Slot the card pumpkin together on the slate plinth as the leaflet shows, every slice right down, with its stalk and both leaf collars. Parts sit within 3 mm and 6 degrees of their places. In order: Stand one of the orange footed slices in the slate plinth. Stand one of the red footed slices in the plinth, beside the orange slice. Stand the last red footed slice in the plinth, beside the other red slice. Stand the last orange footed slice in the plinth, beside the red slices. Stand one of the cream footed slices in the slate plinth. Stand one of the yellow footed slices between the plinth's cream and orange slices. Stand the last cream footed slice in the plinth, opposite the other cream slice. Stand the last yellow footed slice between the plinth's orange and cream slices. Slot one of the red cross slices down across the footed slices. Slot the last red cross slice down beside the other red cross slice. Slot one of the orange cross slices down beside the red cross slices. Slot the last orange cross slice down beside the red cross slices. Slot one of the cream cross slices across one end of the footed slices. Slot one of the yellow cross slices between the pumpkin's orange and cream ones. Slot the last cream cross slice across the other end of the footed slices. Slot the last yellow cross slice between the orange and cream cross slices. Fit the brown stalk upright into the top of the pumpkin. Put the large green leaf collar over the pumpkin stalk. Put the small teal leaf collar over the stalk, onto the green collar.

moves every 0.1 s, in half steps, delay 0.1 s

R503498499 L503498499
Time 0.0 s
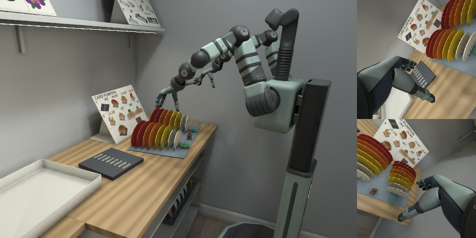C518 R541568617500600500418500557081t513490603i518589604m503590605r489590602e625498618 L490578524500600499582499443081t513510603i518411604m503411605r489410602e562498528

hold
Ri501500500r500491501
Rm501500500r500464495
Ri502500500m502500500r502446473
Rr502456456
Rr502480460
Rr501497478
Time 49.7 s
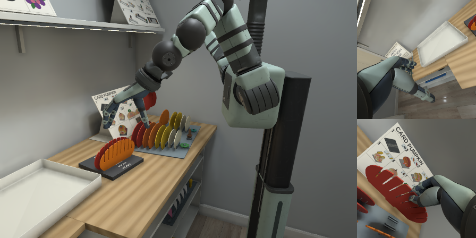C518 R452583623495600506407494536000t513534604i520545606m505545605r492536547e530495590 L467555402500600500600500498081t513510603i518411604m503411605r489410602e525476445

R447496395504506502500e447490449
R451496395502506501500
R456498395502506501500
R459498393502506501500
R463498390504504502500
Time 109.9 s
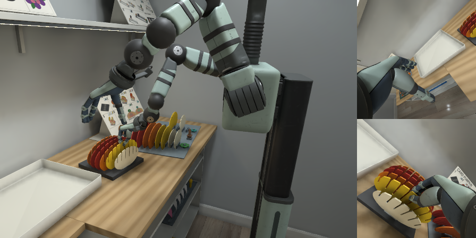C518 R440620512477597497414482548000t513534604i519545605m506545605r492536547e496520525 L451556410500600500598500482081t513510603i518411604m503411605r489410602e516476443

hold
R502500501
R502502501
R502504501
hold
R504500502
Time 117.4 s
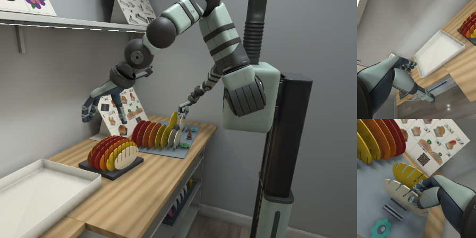C518 R511628644500598481403505525007t513530604i520550605m505549605r492534555e562532604 L451555410500600499598499482081t513510603i518411604m503411605r489410602e515476443

Rt500500501i500498501m500499501r500500501
Rt500501501i500497500m500496500r500500501
Rt499495501i500496500m500501500
Ri500494500m500502500
hold
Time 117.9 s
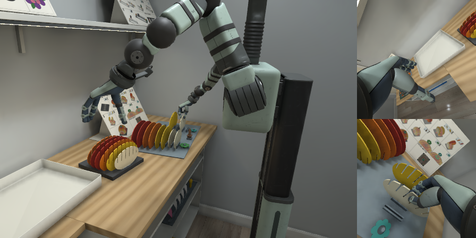C518 R511628644500598481403505525004t512530604i520546606m505548605r491534556e562532604 L451555410500600500598500482081t513510603i518411604m503411605r489410602e515476442

Rt500502500i500499500m500499500
Rt501509498i499498498m500496499r500500498
Rt502515495i499496497m499493497
Rt502515495i498494497m499493497r500500497
Ri498492496
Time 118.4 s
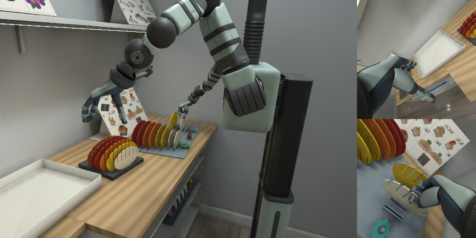C518 R511628644500598481403505525000t513534603i519545605m505545604r491534553e562532604 L451555410500600500598499482081t513510603i518411604m503411605r489410602e515476442

Rt501511496r500500498
Rr500500498
Rr500500498
hold
Rr500501498
R502496496
R501496494
Rr500501498
hold
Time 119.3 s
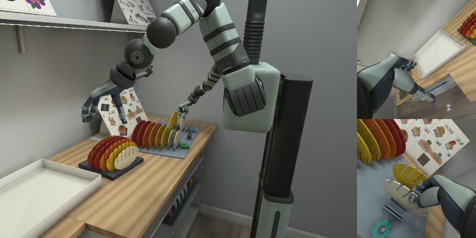C518 R511628644500598481403505525000t512534604i519544605m505545604r491535549e562532604 L451555410500600500598500482081t513510603i518411604m503411605r489410602e515476442

hold
R502478496
R502458496
R500436496
R502422496
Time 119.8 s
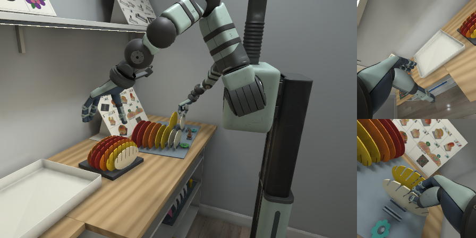C518 R511622643500598481403505525000t512534604i519544605m505545604r491536548e561525603 L451555410500600499598499482081t513510603i518411604m503411605r489410602e515476442

R504410497e506436483
R504406497e501436480
R504406497e489438477
R504412497t500512495i499493497m500494497r500501499e481446475
R502428496e481460479
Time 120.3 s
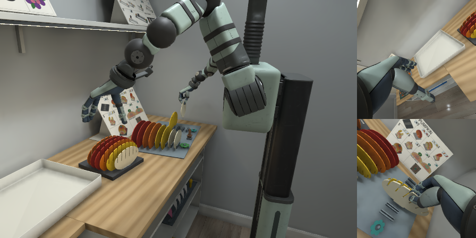C518 R511599643500598481403504525000t512534604i519544604m505545604r491536548e560508598 L451555410500600500598500482081t513510603i518411604m503411605r489410602e515476443

R502444496e486474484
R504468497e491488491
hold
R501498498
hold
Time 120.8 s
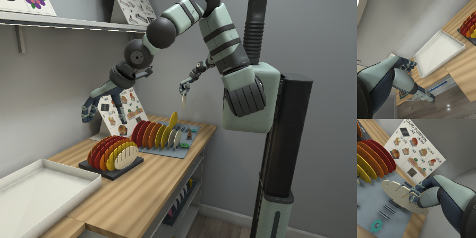C518 R511589643500598481403505525000t512534603i520544604m505545604r491537547e558504595 L451555410500600500598500482081t513510603i518411604m503411605r489410602e515476443

R497498496
R473498487502504501500
R445498475504506502500
R420498463504510502500
R405496453504512502500
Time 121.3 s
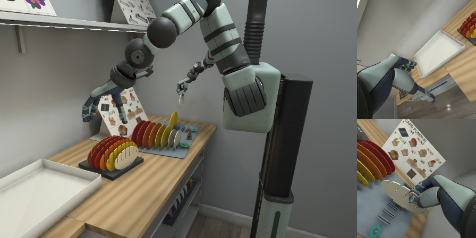C518 R503590640498598482404504528000t512534603i520544604m505545604r491537547e552502593 L451555410500600499598500482081t513510603i518411604m503411605r489410602e515476443

R401496442503512504500
R407498436504510504500
R412498430505510503500
R417496425504510502500
R420496418504510502500
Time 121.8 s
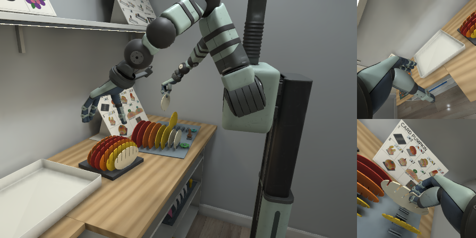C518 R478590625495599486408500538000t512534603i520544604m505545604r491537547e537496583 L451555410500600499598500482081t513510603i518411604m503411605r489410602e516476443

R422498414504510502500
R426498412504508502500
R429498409503506504500
R432496408503506504500
R434498407502506501500
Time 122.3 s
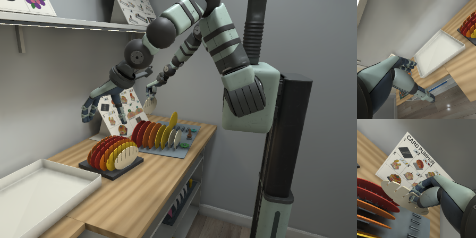C518 R459590605492599489410498544000t512534603i520544604m505545604r491537547e527493571 L451556410500600499598499482081t513510603i518411604m503411605r489410602e516476443

R435498405502506501500
R436498404502506501500t502512496i498494498
R435496405504506502500
R437498406502506501500
R438498404502504501500
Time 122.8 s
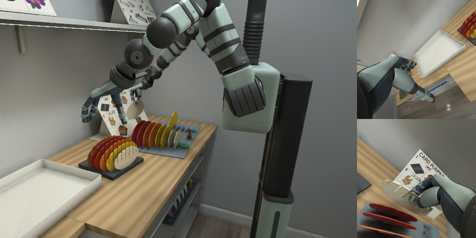C518 R439589578490599492413496550000t512534604i519544605m505545604r491537547e513494550 L451556410500600500598499482081t513510603i518411604m503411605r489410602e516476443

R438500404502504501500
R437498406502504501500
R437498406502504501500
R437498406502504501500
R437500406502504501500
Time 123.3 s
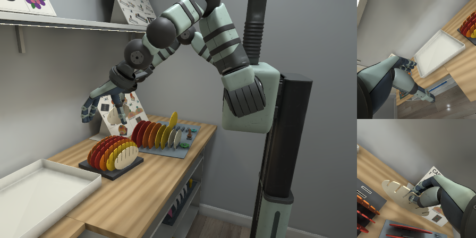C518 R424589555490599493415495553000t512534604i519545605m505545604r491537547e506499536 L451556410500600500598500482081t513510603i518411604m503411605r489410602e516476443

R435498410502504501500
R438504413502504501500
R452530431
R468558457
R483578485501500503500
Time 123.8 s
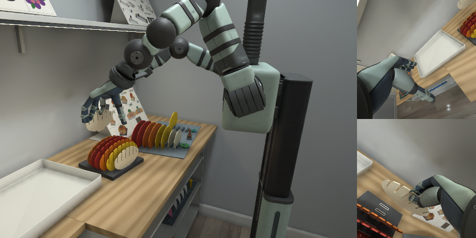C518 R407592532490599495417494556000t512534604i519545605m505545604r491537547e499514522 L451556410500600500598500482081t513510603i518411604m503411605r489410602e516476443

R496588500
R503590508
R503586508
R503572508
R502554505
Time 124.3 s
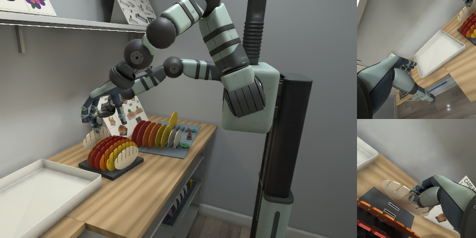C518 R404617531489599496417493556000t512534604i519545605m505545604r491537547e494538522 L451556410500600500598500482081t513510603i518411604m503411605r489410602e516476443

R503528504
hold
hold
hold
hold
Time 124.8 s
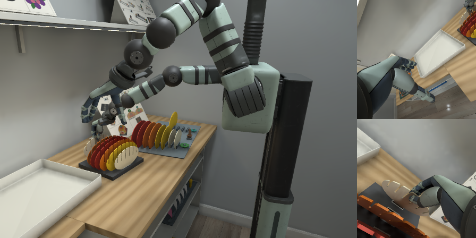C518 R404622531489599496417493555000t512534604i519545605m505545604r491537547e494542522 L451556410500600500598500482081t513510603i518411604m503411605r489410602e516476443

Rt500511495m499493496
hold
hold
R505498503
R506498505
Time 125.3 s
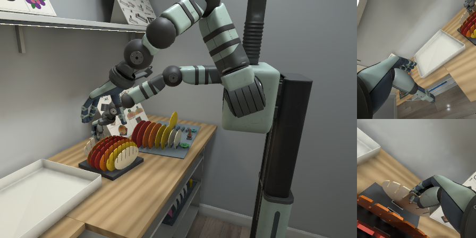C518 R404623531489599496417493555000t512533603i519544605m504545604r491537547e494542522 L451556410500600500598499482081t513510603i518411604m503411605r489410602e516476443

hold
hold
R504498502
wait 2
R505500503496498503500
R505502503495494506500
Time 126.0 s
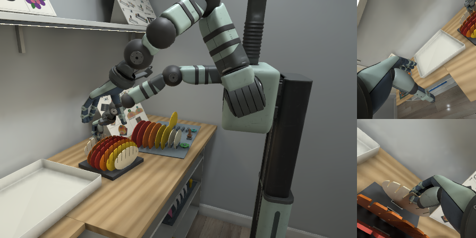C518 R404623532488599495417493555000t512533603i519544605m504545604r491537547e494541523 L451556410500600500598499482081t513510603i518411604m503411605r489410602e516476443

R505500503495494506500
hold
hold
hold
hold
R504500502
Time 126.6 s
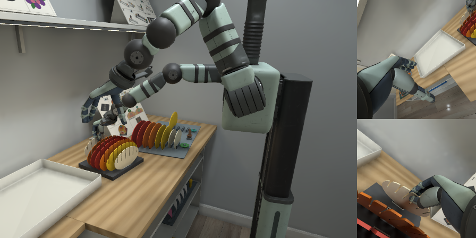C518 R405623532486599492416492553000t512533603i519544605m504545604r491537547e494539524 L451556410500600500598500482081t513510603i518411604m503411605r489410602e516476443

R502502501
hold
R504500502
R504502502
R504504500
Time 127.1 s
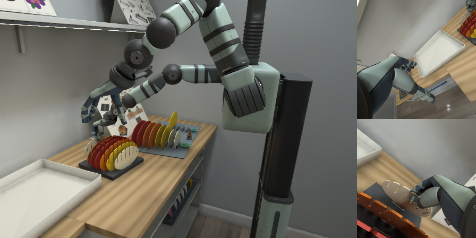C518 R404624532486599492416492553000t512533603i519544605m504545604r491537547e494541524 L451556410500600500598500482081t513510603i518411604m503411605r489410602e516476443

R504502500
R504500502499500502500
R504498502
hold
R504498502
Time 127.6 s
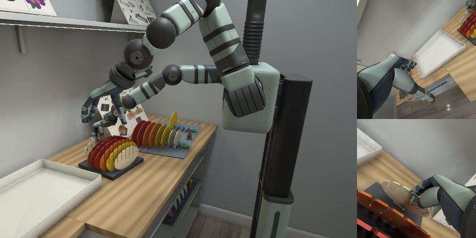C518 R404625532485599492416492553000t512533603i519544605m504545604r491537547e494541524 L451556410500600500598500482081t513510603i518411604m503411605r489410602e516476443

R507504504496500503500
R508508506494500504500
R507506508494500504500
R506504505495500502500
R505502503
